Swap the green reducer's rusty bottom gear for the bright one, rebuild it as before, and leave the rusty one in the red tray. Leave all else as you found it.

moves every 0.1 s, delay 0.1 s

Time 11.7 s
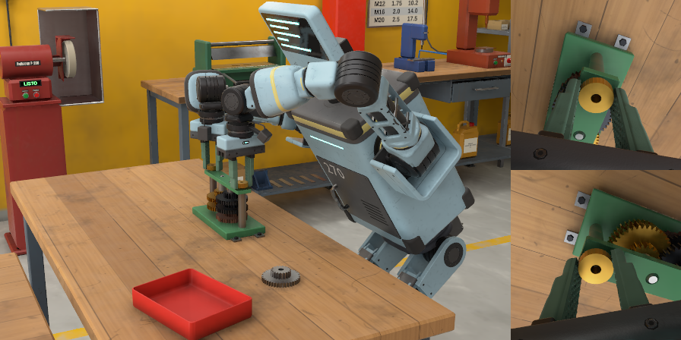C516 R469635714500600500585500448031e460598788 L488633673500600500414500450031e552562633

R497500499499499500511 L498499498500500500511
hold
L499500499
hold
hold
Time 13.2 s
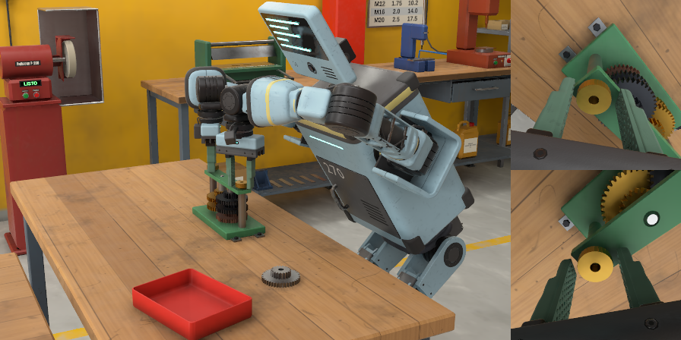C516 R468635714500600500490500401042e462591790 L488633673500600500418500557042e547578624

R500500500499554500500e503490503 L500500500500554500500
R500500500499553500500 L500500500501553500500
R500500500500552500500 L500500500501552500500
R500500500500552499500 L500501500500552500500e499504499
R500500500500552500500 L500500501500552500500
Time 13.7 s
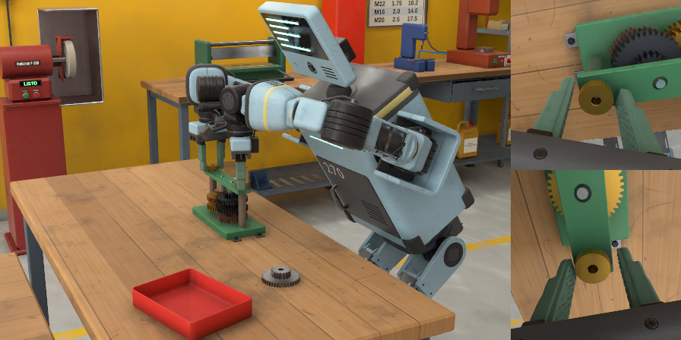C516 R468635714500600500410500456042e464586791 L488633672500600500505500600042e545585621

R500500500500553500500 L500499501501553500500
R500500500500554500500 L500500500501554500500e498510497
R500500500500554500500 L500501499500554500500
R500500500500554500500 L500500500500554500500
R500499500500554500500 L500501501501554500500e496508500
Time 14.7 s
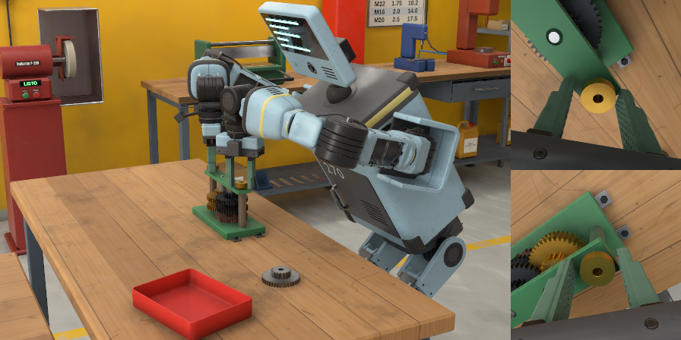C516 R468635714500600500491500600042e468575791 L488633673500600500592500460042e542594620

R500500500500554499500 L500500500501554500500
R500500499500553499500e509486498 L500501499500553500500
R500499500500552500500 L500501500500552500500
R500499500500536500500 L500500500500536500500
R500500500500514500500 L500500500500514500500
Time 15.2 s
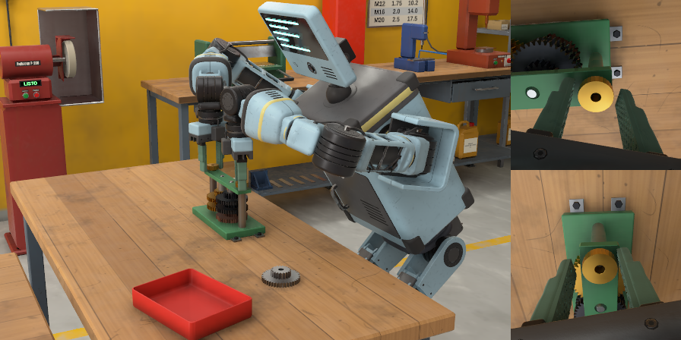C516 R468635714500600500585500552042e473567790 L488634672500600500505500400042e541598620

hold
R500500500500500500460 L500500500500500500460
R500500500500500500460 L500500500500500500460
R500500500500500500460 L500499500500500500467
hold
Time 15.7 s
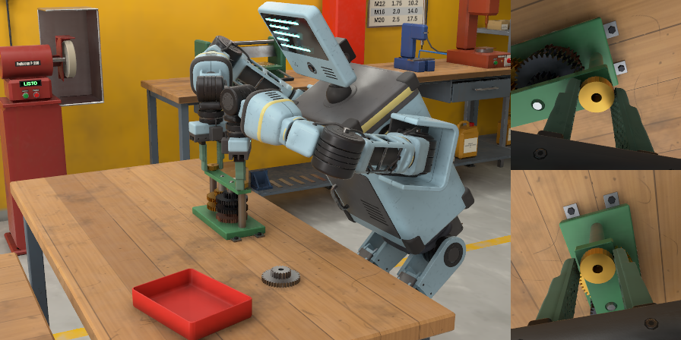C516 R469635715500600500591499541031e474567790 L488634673500600500492500400031e541599620

R497500499500498500500 L500499499500498500500e503494499
R497500499500481500500e490515502 L500499499500481500500e505483500
R497500499500460501500e481530504 L500499499499460500500
R497500499499449500500 L500499500499449500500e504487501
R497500499499446500500 L500499500499446500500
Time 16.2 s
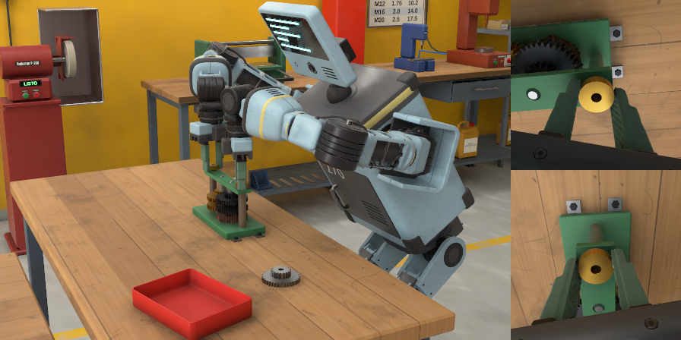C516 R469635714500600501581499558031e470573791 L488634673500600500512500401031e542594620

R497500499499445501500 L500499500499446499500e503488502
R497500499499446501500 L500499501500446499500
R497500499499446501500 L500499501500446500500
R497500499499445501500 L499499501499446500500
R497500499499445501500 L499499501499446499500e501489504
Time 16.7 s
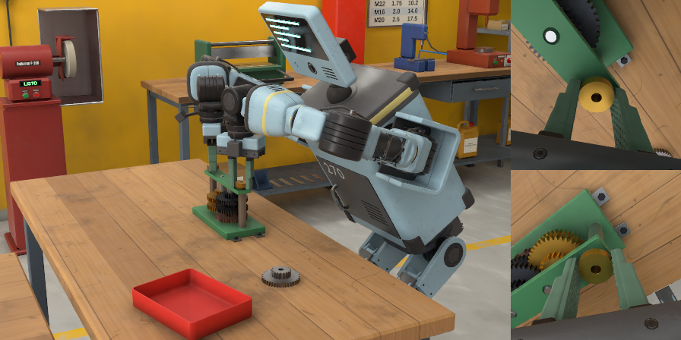C516 R469635714501600501484499599031e465581791 L488634672499600500595501467031e544589620

R497500499499445500500 L498499501500446500500
R497500499499446500500e497508500 L498499502500447500500
R497500499499447500500e499502501 L497499501500448500500
R497500499499447500500 L497499501500448500500
R497500499499446500500 L497499501500446500500
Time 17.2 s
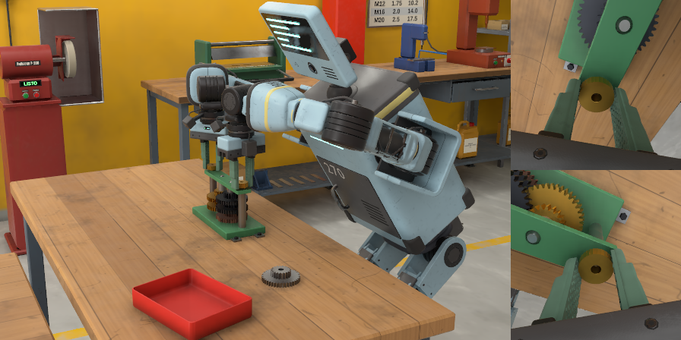C516 R469635714500600501408500539031e464586791 L489634672500600500578500562031e546584621

R497500499499446500500e497509500 L496499501500446500500
R497500499499446500500 L496499500499447501500
R497500499499445500500 L496499500499446501500
R497500499499446500500e498507499 L496499500499446501500
R497500499500446500500 L496499499499446501500
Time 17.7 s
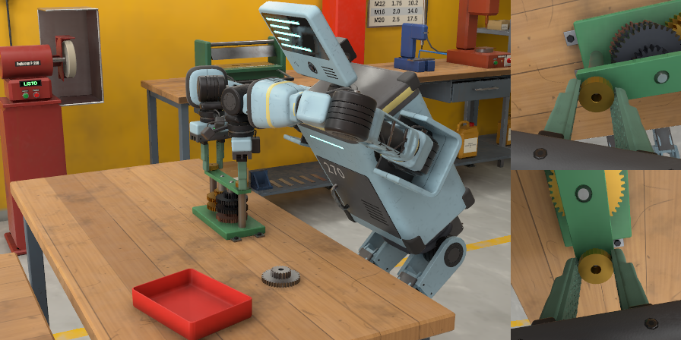C516 R469635714500600500419500442031e462591790 L489633673501600500488500599031e547579623

R497500499500445500500 L496499499499446501500e504485507
R497500499500445500500 L496499498498445500500e504483509
R497500499500446500500 L496499498498446500500e503485509
R497500499500445500500 L497499498498446500500e503485509
R497500499499445500500 L497499497499446500500
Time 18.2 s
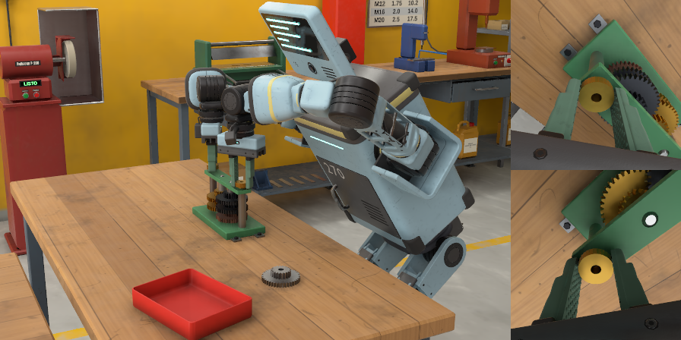C516 R469635714500600500507500400031e461595789 L488633673500600501409500542031e549572626

R497500499499446500500 L497499497499446500500
R497500499499447501500e499505499 L498499497499447499500
R497500499499462501500 L498499497499462499500
R497500499500483500500 L499499497499484499500
hold
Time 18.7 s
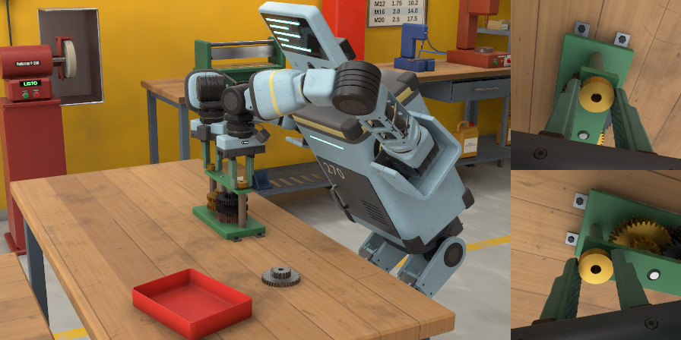C516 R469634714500600500584500445031e460598788 L488633673500600501412500453031e551566630

hold
R497500499499500501511 L499499498499500500511
hold
hold
hold
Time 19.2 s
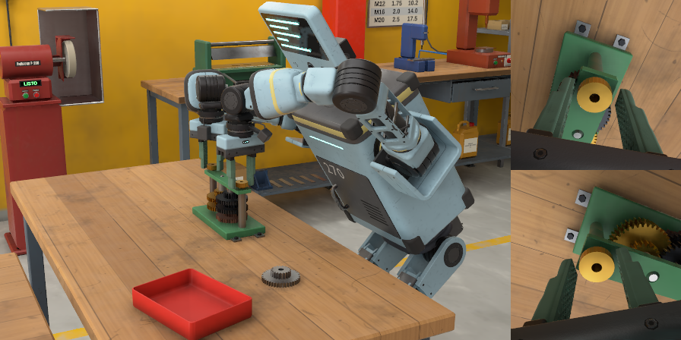C516 R468634714500600500586500448042e460598788 L488633673499600500414500449042e551565630

R500500501500501500500 L500500500500501499500
R500500500500516500500e502488503 L500500500500517499500e496514491
R500500500500538500500e504482504 L500500500500538500500e492528482
R500499500500551500500 L500501499501550500500
R500500500500553499500 L500501499501553500500
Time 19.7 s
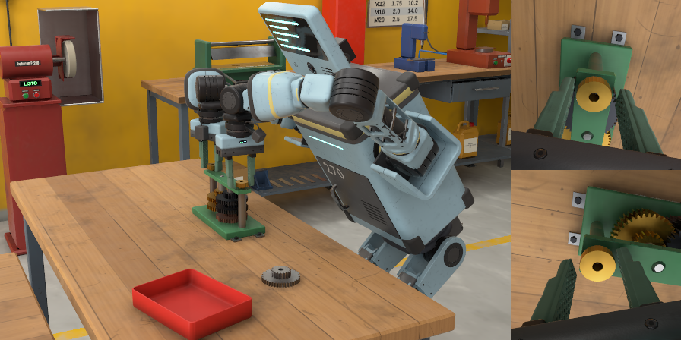C516 R468634714500600500568500427042e461594789 L488633673500600500403500475042e549571627

R500500500500553499500e503490501 L500500500500554500500
R500500500500554500500 L500500501500554500500
R500500500500554500500 L500500500501554500500
R500500500500554500500 L500500500501554500500e497510496
R500500500500554500500 L500500500500553500500
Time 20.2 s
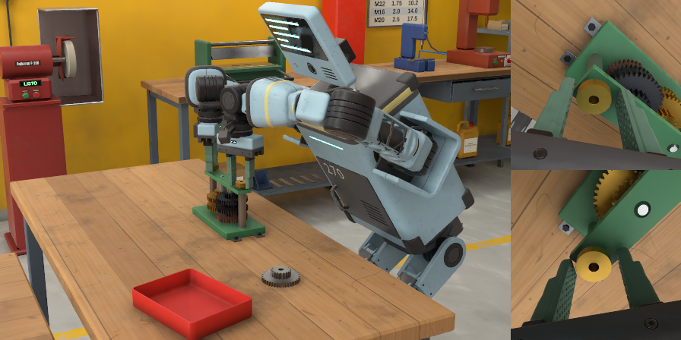C516 R468635714500600500473500404042e462590790 L488633673500600500428500570042e546580623

R501500500500554500500e504488502 L500500500500553501500
R500500500500553500500 L500501500501553500500
R500499500500551500500e501496501 L500500500501552500500e498508498
R500500500500551500500 L500500500501552500500e500502499
R500500500500553500500 L500500500500553500500
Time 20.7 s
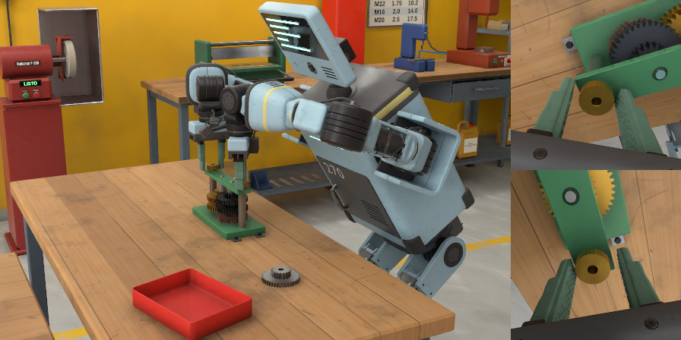C516 R468635714500600500404500471042e464585791 L488633672500600500520500598042e545585621

R500500500500554500500 L500500500500554500500
R500500500500554500500 L500501500500554500500
R500500499500554500500e506487501 L500500500501554500500e498508498
R500500500500554500500 L500500500501554500500
R500499500500554500500 L500500500500554500500
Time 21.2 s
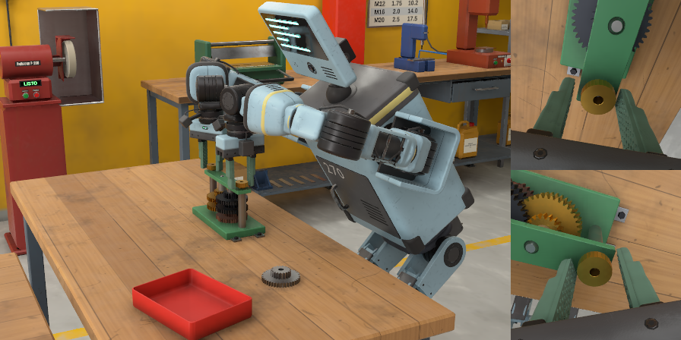C516 R468635714500600500425500566042e466580791 L488633672500600500594500534042e544590620

R500500500500554500500 L500501500500553500500e498507499
R499500500500553500500 L500500501500553500500
R500500500500554500500e508486500 L500500500500554500500
R500500500500554500500 L500500500501554500500
R501500500500554500500 L500500500501554500500
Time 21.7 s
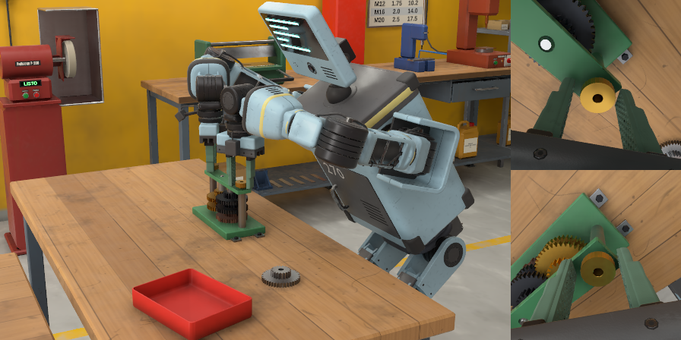C516 R468635714500600500507500600042e469574791 L488633673500600500584500446042e542594620

R500500500500554500500 L500500500500554500500e497505501
R500500500500553500500 L500500500500554500500
R500499500499539500500 L500500500500539500500
R500500500500518500500 L500501500500518500500
hold
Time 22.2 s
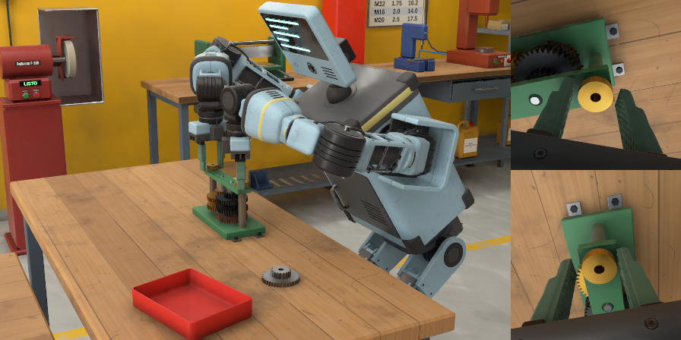C516 R468635714500600500590500544042e473567790 L488633673500600500496500400042e541598620

R500500500500500500460 L500500500500500500460
R500500500500500500460 L500500500500500500460
R500500500500500500460 L500500500500500500467
R497500499499500500469
hold
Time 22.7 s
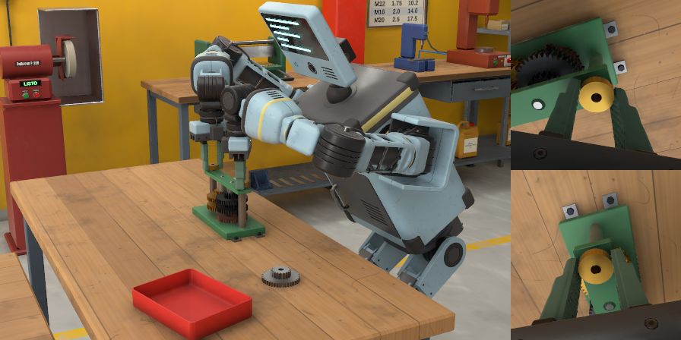C516 R469635715500600501591499540031e474567790 L488633673500600500492500400030e541598620

R498500499500485501500e492511501 L500500500500485500500e504486500
R497500499500463501500e483527502 L500500499500463500500e506480501
R497500499500450500500 L500500499500450499500
R497500499499446500500 L500500500500447499500
R497500499499446501500 L500499500499446500500e503490501
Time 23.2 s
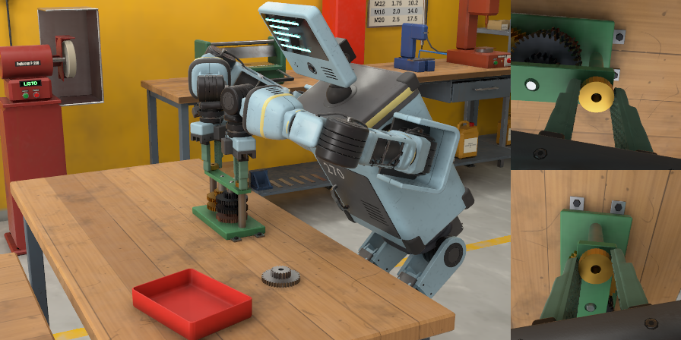C516 R469635714501600501564499577030e469575791 L488633672500600500537500407030e543593620

R497500499499446501500 L500499500499446500500
R497500499499445501500 L499499501499446500500e503489502
R497500499499445501500 L499499501500446500500
R497500499499446500500 L499499501500446500500e503488503
R497500499499445500500 L498499501500446500500
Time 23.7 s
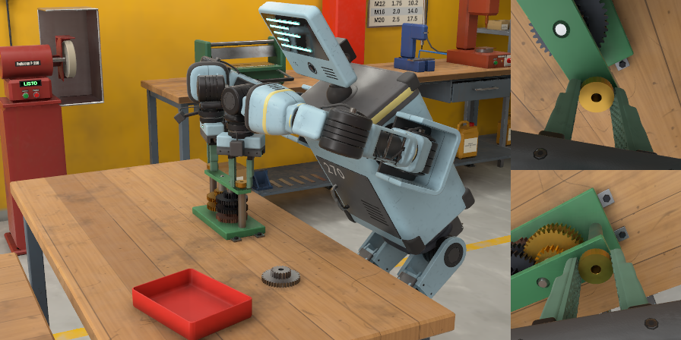C516 R469634714500600501468499595030e465582791 L488633672500600500599500483030e544588620

R497500499499446501500e496510500 L498499501500447500500
R497500499499447501500e499503500 L498499501500448500500e500495502
R497500499499447500500 L497499501500448500500
R497500499499446500500e498505501 L497499501500447500500
R497500499499446500500 L496499501500446500500
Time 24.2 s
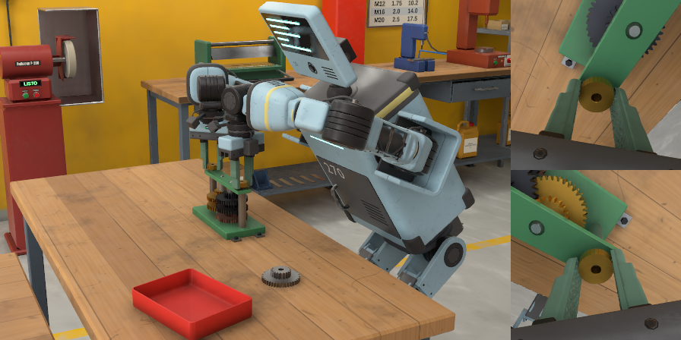C516 R469634714500600501403500524030e463586791 L489633672500600500567500574030e546584621

R497500499499446500500 L496499500499446501500
R497500499499445500500 L496499500499446501500e504486505
R497500499499445500500 L496499500499446501500e504485506
R497500499499445500500 L496499499499445501500e504486506
R497500499500445500500 L496499499499446501500e504485507
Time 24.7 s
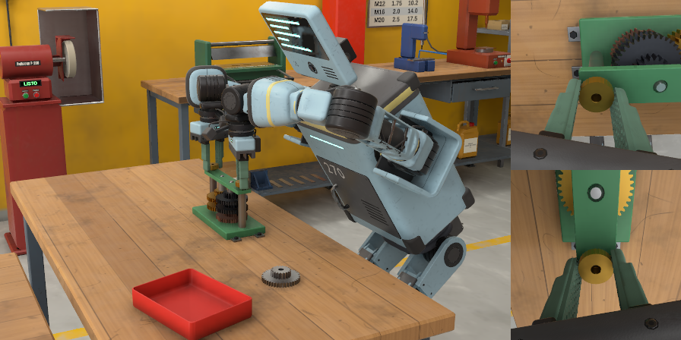C516 R469634714500600500429500430030e462591790 L489633673501600500472500596030e547578623

R497500499500446500500 L496499498499446500500
R497500499499445500500 L496499498499446500500
R497500499499445500500e499505500 L497499498498446500500
R497500499500446501500 L497499498498446500500
R497500499499446501500 L497499498499446500500e504483511
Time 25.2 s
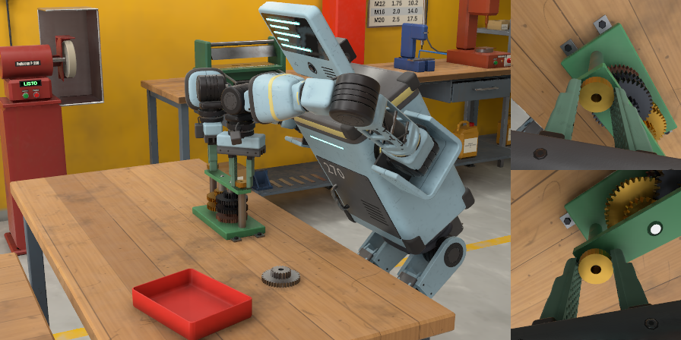C516 R469634714501600500523500403030e461595789 L488633673500600501404500526030e549571627

R497500499499446500500 L498499498499446500500
R497500499500457500500 L498499498499458499500
R497500499499479500500 L499499498499480499500
L499499498
hold
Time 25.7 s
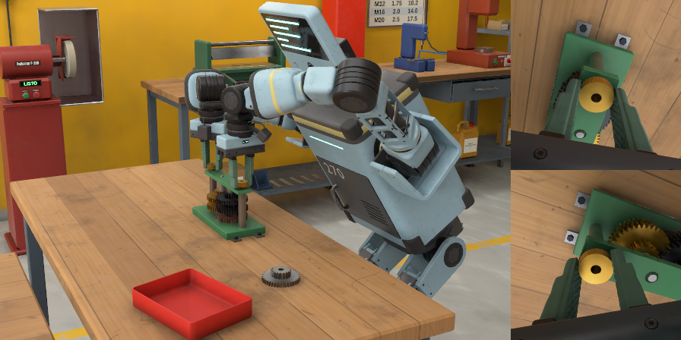C516 R469634714500600500585500448030e460598788 L488633673500600500413500450030e551565631

hold
R497500499500500500512 L499499498500500500512
hold
hold
hold
hold
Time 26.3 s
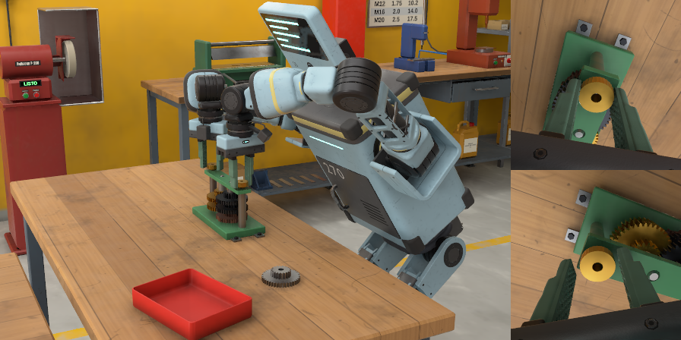C516 R468634714500600500585500448042e460598788 L488633673500600501414500449030e551565631

hold
L499499498
hold
R500500500500512500500e502489504 L500500501500513500500e496511493
R500500500500534500500e504482506 L500500501500534500500e491529482
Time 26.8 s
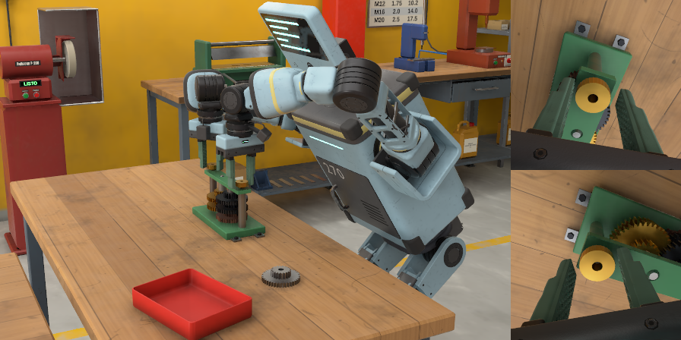C516 R468634714500600500586500448042e460598788 L488633672500600501414500449042e551565631

R500499500500549500500 L500501499500549500500e488538479
R500500500500553500500 L500501498500553500500
R500500500500554500500 L500500500500553500500
R500500501500553500500 L500500501500554500500
R500500500500553500500e503490502 L500500500500554500500
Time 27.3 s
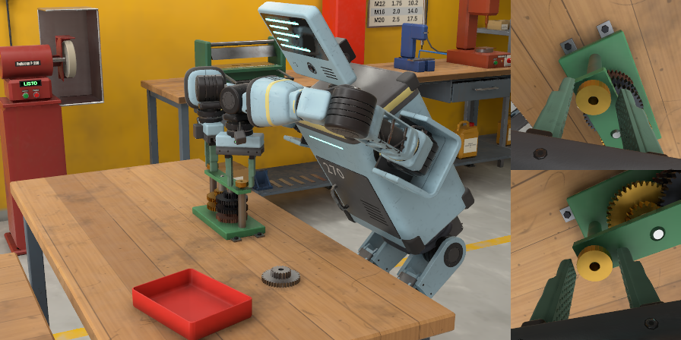C516 R468634714500600500518500402042e462592790 L488633672500600500405500531042e547579623

R500500499500554500500 L500500500501554500500
R500499500500553500500 L500500500501553500500
R500500500500552500500e504490502 L500501500500552500500e498506498
R500500500500552500500 L500500500500551500500e499502500
R500499500500551500500e502494501 L500499500500551500500
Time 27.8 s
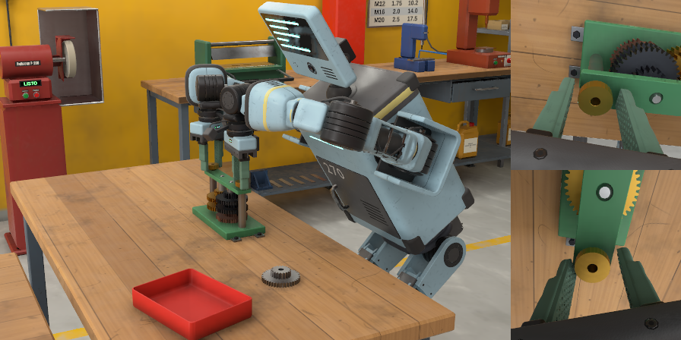C516 R468634714500600500426500432042e463587791 L488633672500600500476500597042e545585621

R500500500500552500500 L500500500501552500500
R500501500500553500500 L500501500501553500500
R500500500500553500500 L500501500500553500500e498509498
R500500500500554500500 L500500500500554500500
R500499500499554500500 L500500501501554500500
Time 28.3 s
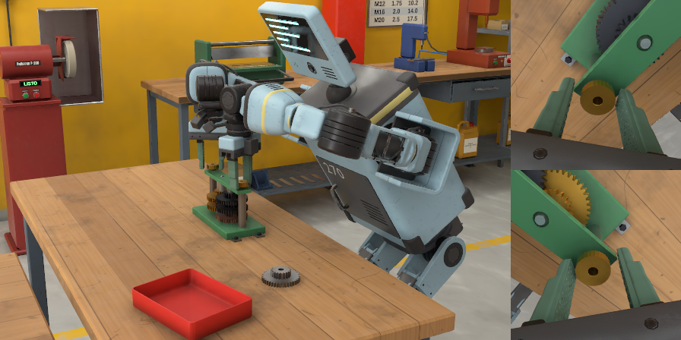C516 R468634714500600501403500525042e465583791 L488633672500600500568500573042e544589621

R500500500500553500500e506487501 L500500500501553500500e498507499
R500500500500554500500 L500500500500554500500
R501500500500554500500 L500500500500554500500
R500500500500554500500 L500501500500554500500
R500500500500554500500e508486499 L500500500500554500500e497506498
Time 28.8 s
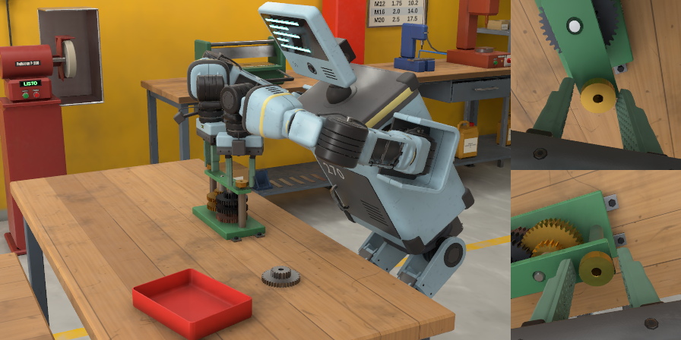C516 R468634714500600500471500596042e468577791 L488633673500600500598500480042e542594620

R500500499500554500500 L500500500501554500500
R500499500500554500500 L500500500501554500500
R500500500500553500500e509486499 L500501500500553500500e499503500
R500500500499553500500 L500500500500554500500e502494500
R500500500499545500500 L500499500500545500500
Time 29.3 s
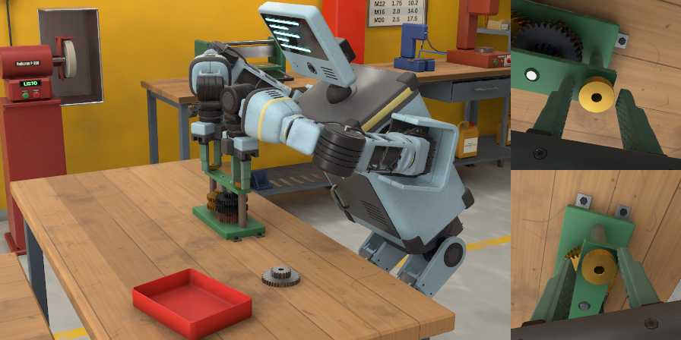C516 R468634714500600500567500575042e472569790 L488633673500600500534500406042e541598620

R500500500500525499500 L500500500500524500500
L500501500
L500500500500501500500
R500500500500499500460 L500499500500500500460
R500499500500500500460 L500500500500500500460
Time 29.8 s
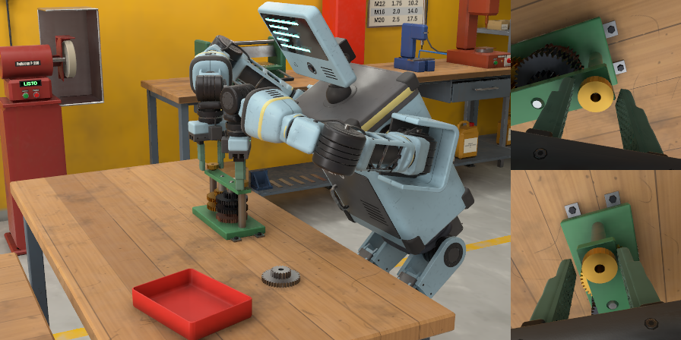C516 R468635714501600500591499541042e474566790 L488633673500600500492500400042e541597620

R500500500500500500462 L500500500500500500466
hold
R497500499500491501500e495507502 L500500499500491500500
R497500499500470501500e483525504 L500500499500470500500e503492500
R497500499499453501500 L500500499500453499500
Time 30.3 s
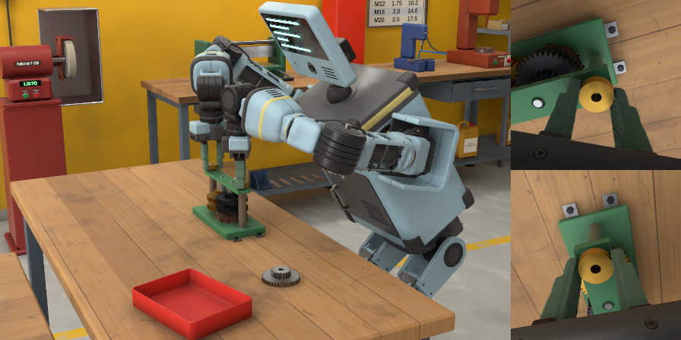C516 R469635714501600501589499546030e473568790 L488633673499600500497500400030e541597620

R497500499499447501500 L500500500500447499500
R497500499500446501500 L500500500499446500500
R497500499499446501500 L500500500499446500500e504488501
R497500499499445501500 L499500501499446500500
R497500499499445501500 L499500501500446500500
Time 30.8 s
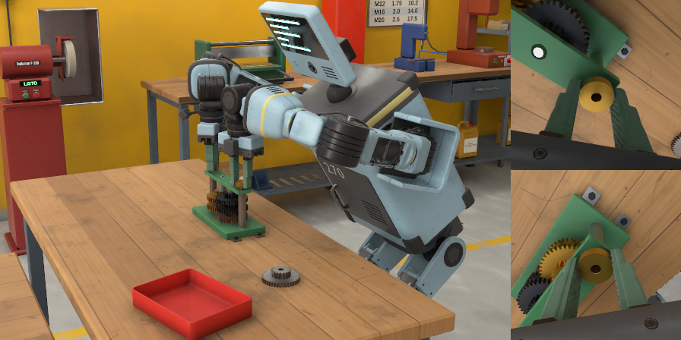C516 R469634714500600501515499599030e467578791 L488633672500600500580500440030e543592620

R497500499499446500500 L499500501500446500500
R497500499499445500500 L498500501500446500500e502489503
R497500499499446500500 L498500501500447500500
R497499499499447501500e499503500 L498500501500448500500
R497499499499447501500 L497500501500448500500
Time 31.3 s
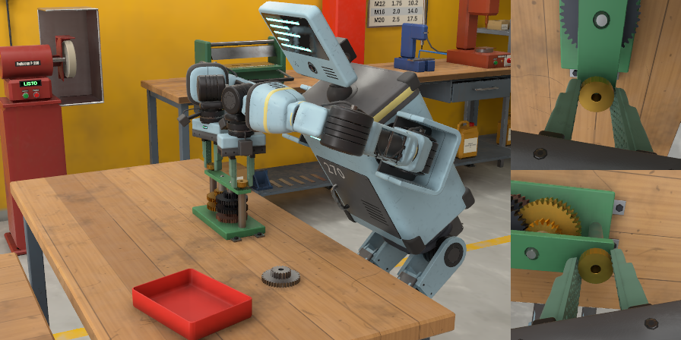C516 R469634714500600501430500571030e464585791 L488633672500600500596500528030e545587621

R497499499499447500500e498505500 L497500501500447500500e502489504
R497499499499446500500 L497500501500446500500
R497499499499446500500 L496500500500446500500
R497499499499445500500 L496500500499446500500e502488505
R497499499499445500500 L496500500499446501500e503486506
